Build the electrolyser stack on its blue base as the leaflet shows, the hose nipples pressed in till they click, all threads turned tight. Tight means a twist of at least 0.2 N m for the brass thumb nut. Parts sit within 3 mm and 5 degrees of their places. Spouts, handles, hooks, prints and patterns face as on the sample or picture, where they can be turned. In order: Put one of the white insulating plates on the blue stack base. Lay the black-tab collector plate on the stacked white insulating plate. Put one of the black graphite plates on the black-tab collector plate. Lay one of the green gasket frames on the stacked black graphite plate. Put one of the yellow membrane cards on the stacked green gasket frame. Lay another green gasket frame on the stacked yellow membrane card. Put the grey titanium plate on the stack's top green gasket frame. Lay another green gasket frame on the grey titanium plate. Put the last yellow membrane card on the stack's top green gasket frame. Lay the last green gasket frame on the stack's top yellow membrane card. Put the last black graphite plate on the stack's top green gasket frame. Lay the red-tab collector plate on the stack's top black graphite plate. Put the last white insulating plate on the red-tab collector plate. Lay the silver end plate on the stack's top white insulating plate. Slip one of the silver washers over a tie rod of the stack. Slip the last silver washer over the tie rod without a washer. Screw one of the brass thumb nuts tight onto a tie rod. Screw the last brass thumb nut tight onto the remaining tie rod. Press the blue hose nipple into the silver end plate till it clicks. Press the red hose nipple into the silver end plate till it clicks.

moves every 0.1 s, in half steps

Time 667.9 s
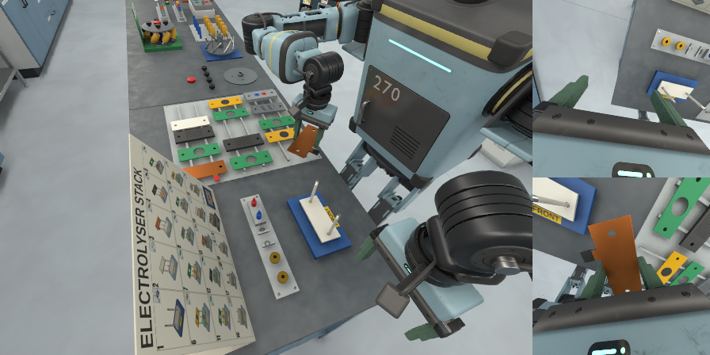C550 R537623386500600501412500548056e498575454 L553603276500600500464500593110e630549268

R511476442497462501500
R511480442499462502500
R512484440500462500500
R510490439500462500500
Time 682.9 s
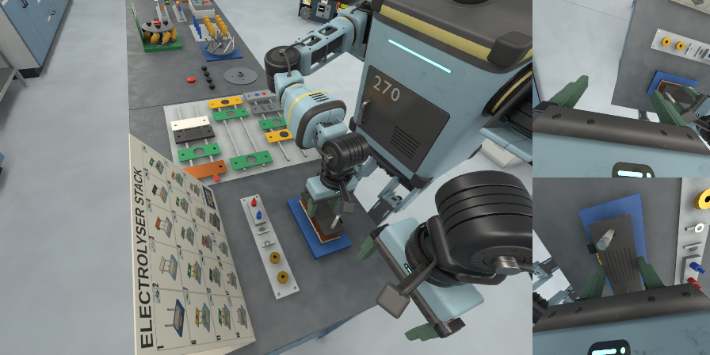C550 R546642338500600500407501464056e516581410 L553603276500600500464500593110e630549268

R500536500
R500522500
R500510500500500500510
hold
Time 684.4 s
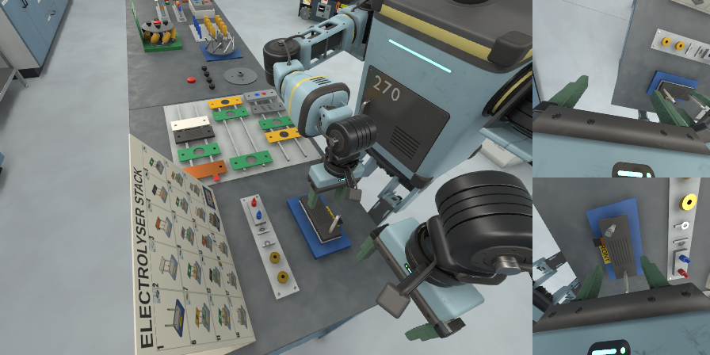C550 R545628339500600500407500464066e514574410 L553603276500600500464500593110e630549268

R467442545500514500500
R458476556500526500500
R458498556501534498500
R463502548501538498500
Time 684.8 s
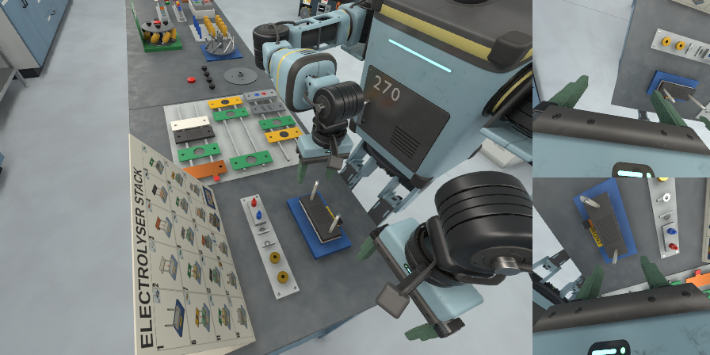C550 R537620350500600499402500480066e506571421 L553603276500600500464500593110e630549268

R465508544502540501500
R468510544502540501500
R468514544500538500500
R466516543500538500500
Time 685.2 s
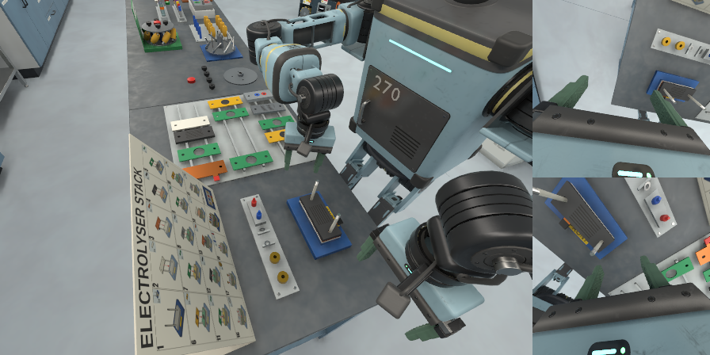C550 R530622360500600500400500509066e502573432 L553603276500600500464500593110e630549268

R466518543500538500500e485506549
R469520542500538500500
R469522542500538500500
R469526542501538498500
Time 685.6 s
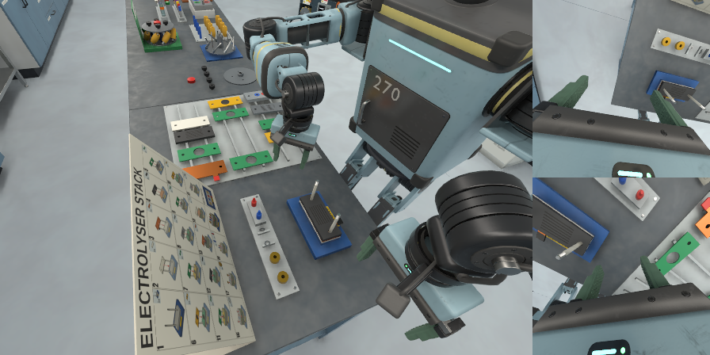C550 R523627369500600500407500537066e499575442 L553603276500600500464500593110e630549268

R468526539500538500500
R469526537500538500500
R471526538500538500500
R470528540500540500500
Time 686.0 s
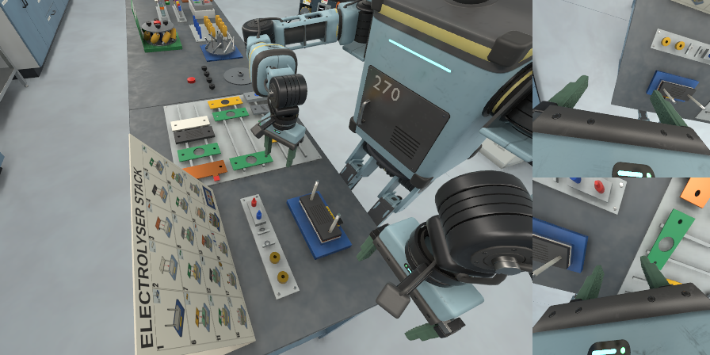C550 R516632377500600500421500562066e498578452 L553603276500600500464500593110e630549268

R470528540500540500500
R470528540500538500500
R471526538500538500500e501506542
R471528538500538500500
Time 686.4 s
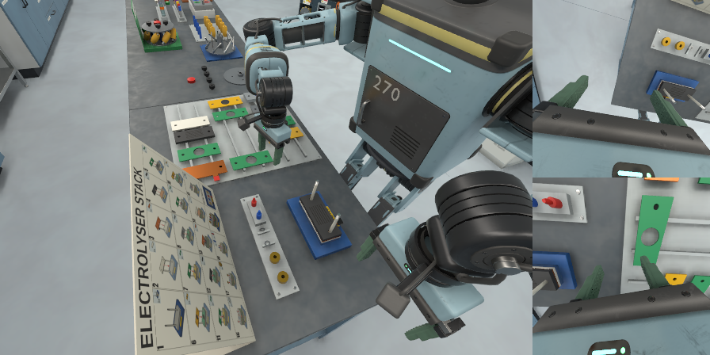C550 R510638386500600500443500582066e499581462 L553603276500600500464500593110e630549268

R466530543500536500500
R465532544500532500500
R470526540500522500500
R477520531500510500500
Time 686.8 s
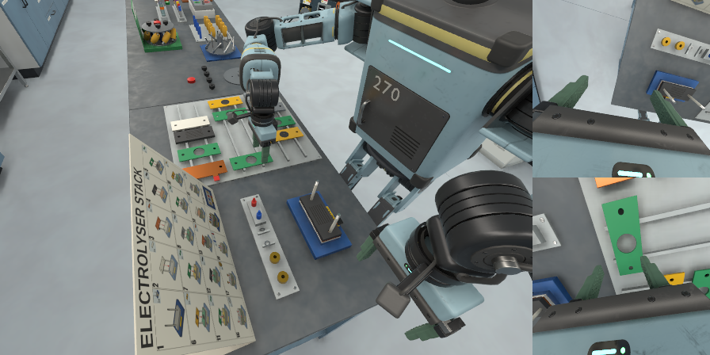C550 R503645395500600500463500593066e500583472 L553603276500600500464500593110e630549268

R485512517
hold
hold
hold
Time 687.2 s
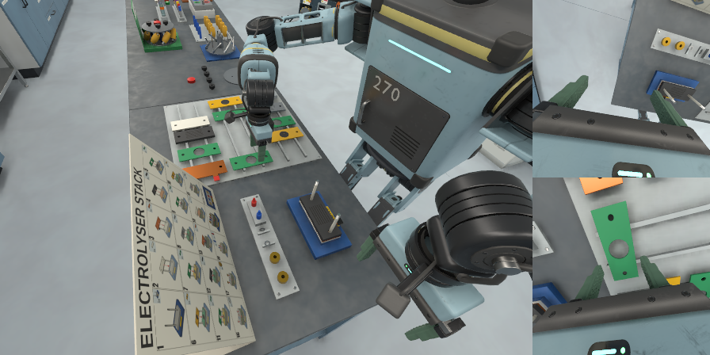C550 R501646397500600500464500593066e501584474 L553603276500600500464500593110e630549268

hold
R490508497
R481518493
R479532492
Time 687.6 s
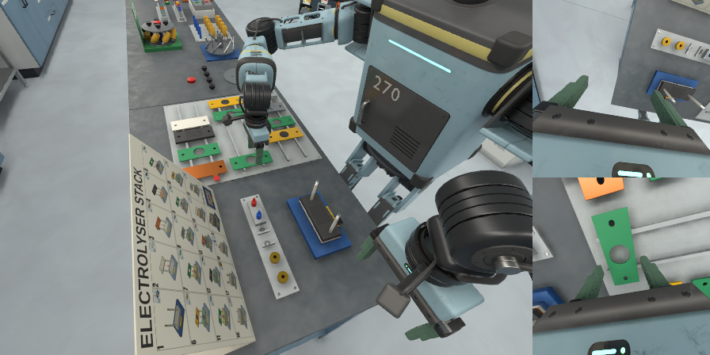C550 R499649396500600500464500593066e501584473 L553603276500600500464500593110e630549268

R481540493
R489534496
R498522499
R500510500
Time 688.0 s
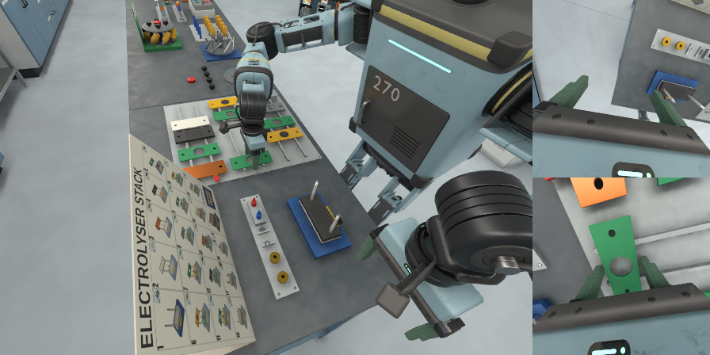C550 R497655395500600500464500593066e501587471 L553603276500600500464500593110e630549268

hold
hold
R500500500500500500487
hold
hold
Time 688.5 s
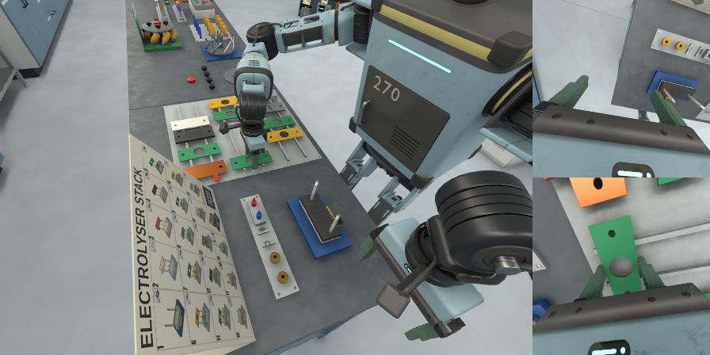C550 R497655395500600500464500593056e501588471 L553603276500600500464500593110e630549268

hold
R500498500
R500488500
R500472500e496482500
R505448496500496500500e492470498
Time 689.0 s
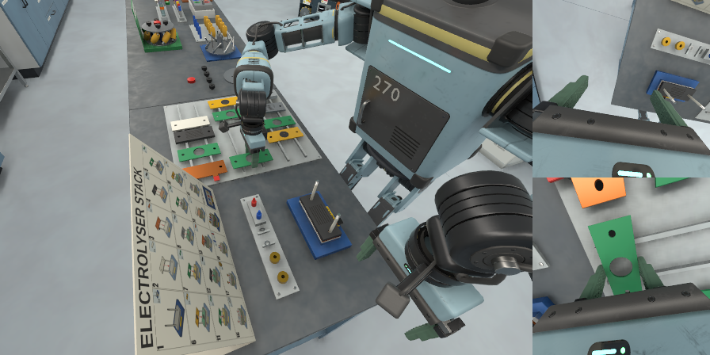C550 R497652395500600500464500593055e501586472 L553603276500600500464500593110e630549268

R510430490500492500500
R518432481500480500500
R524440470500468500500
R529450466500462500500
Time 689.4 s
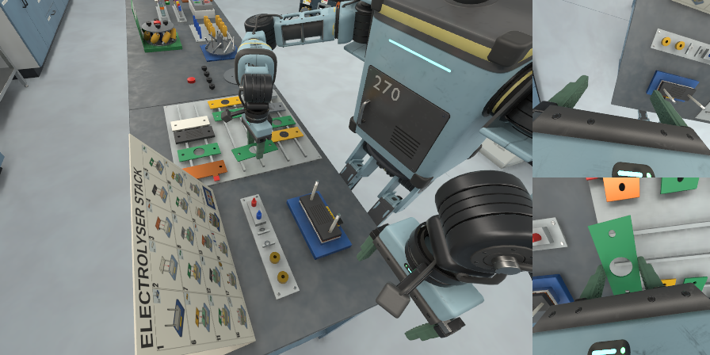C550 R500639391500600500451500587055e499580469 L553603276500600500464500593110e630549268

R530454464500462500500
R531458463501462498500
R531460463500462500500
R533462464500462500500
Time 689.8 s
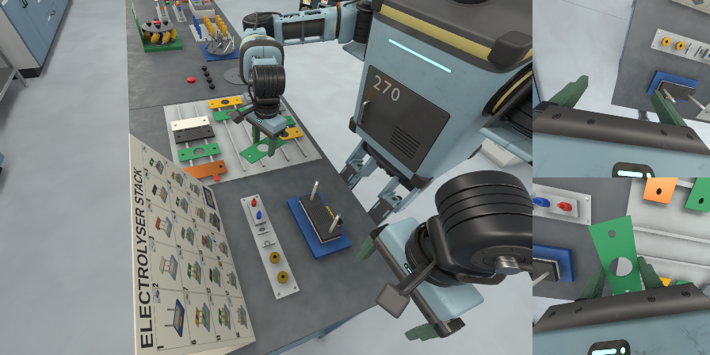C550 R507629384500600500428500570055e498576461 L553603276500600500464500593110e630549268

R535464460500462500500
R536468458500462500500e499478451
R537472457500462500500e501478450
R538478455500462500500
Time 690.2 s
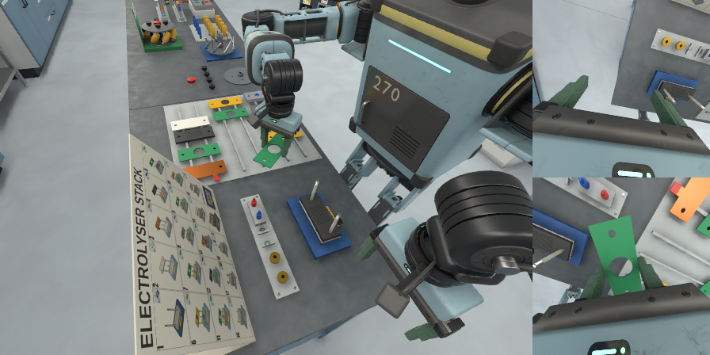C550 R514623375500600500411500546055e498572450 L553603276500600500464500593110e630549268

R539480453500462500500
R541486454500462500500
R541486454500462500500
R541492454500462500500
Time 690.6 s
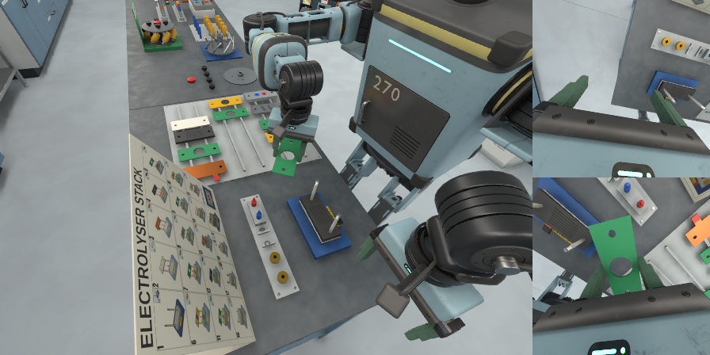C550 R523619365500600500402500520055e500570439 L553603276500600500464500593110e630549268

R542496452500462500500
R542498452499462502500
R542498452499462502500
R542500452500462500500
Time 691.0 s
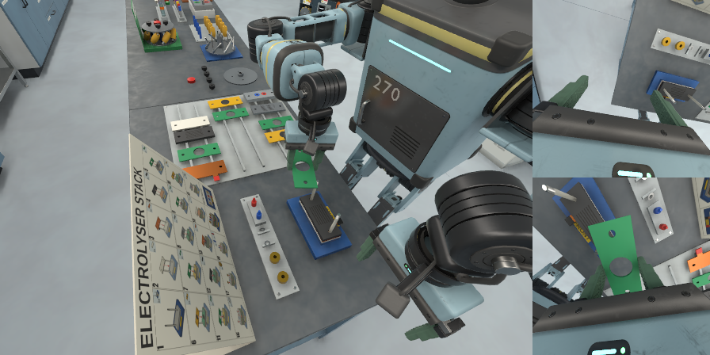C550 R531618355500600500400500491055e504570427 L553603276500600500464500593110e630549268

R542500452500464500500
R544500449500468500500e529490445
R545500447498472499500
R538504455498482499500
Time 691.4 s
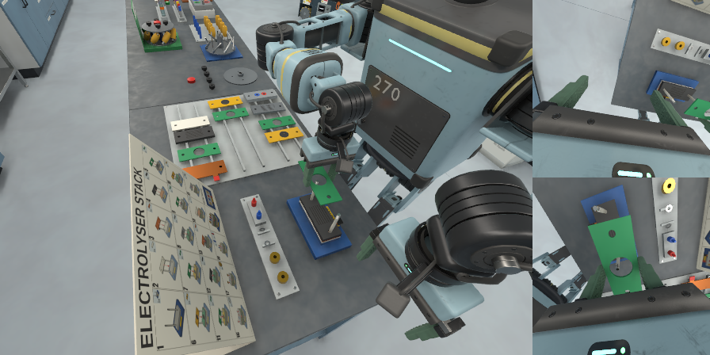C550 R541618344500600500406500467055e510569415 L553603276500600500464500593110e630549268

R529510466
R520514477
R511516485
R506516494
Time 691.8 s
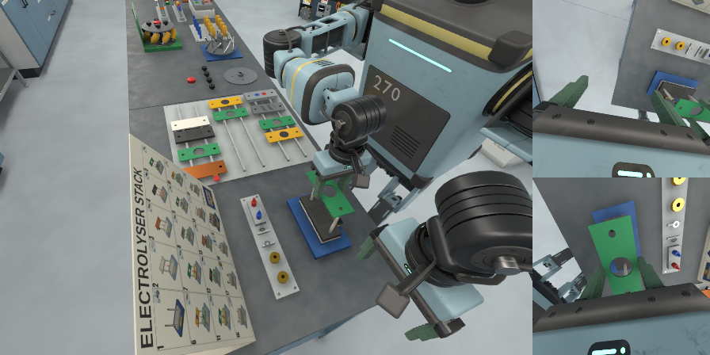C550 R546621338500600500407500464055e514570409 L553603276500600500464500593110e630549268

R501512498
R500508500
hold
hold
